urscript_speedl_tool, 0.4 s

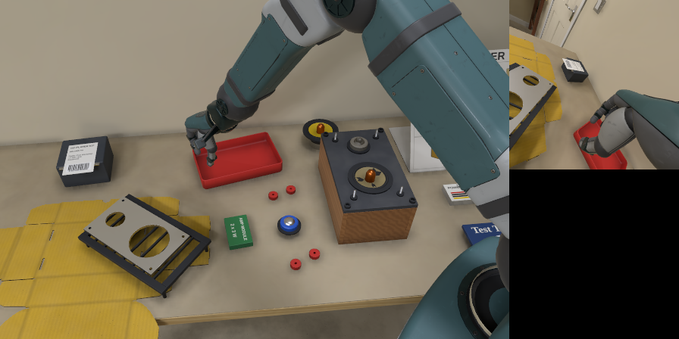R -133 653 731, -3 100 2, -64 -3 77, 18, tips 15 24 124, 16 70 125, 6 43 74. Base. Camera 839, -2 69 72, 100 3 0

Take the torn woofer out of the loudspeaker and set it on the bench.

speedl(in_tool([-0.202, -0.104, -0.004, 0.02, -0.01, 0.33]), a=5)
rq_move(205)
set_thumb([0.000, 0.000, 0.000])
set_index([0.000, 0.000, 0.000])
set_middle([0.000, 0.000, 0.000])
set_base([0.000, 0.000, 0.000])
